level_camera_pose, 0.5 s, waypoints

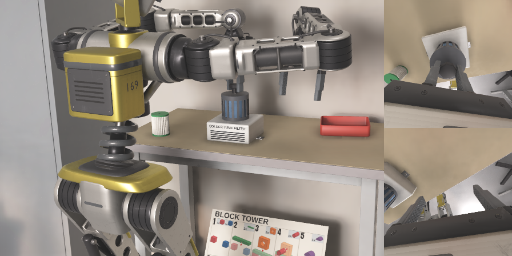R 287 354 1587, -13 98 -12, 68 0 -73, 110. L 118 363 1761, 0 100 0, 62 0 -79, 34. Base. Camera 1373, -1 27 96, 100 4 0
R572588647487598488568500427110 L530591690500600500562500421034 B500500500

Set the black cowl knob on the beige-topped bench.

R572588647487598488568500426110 L530591690500600500598499521020
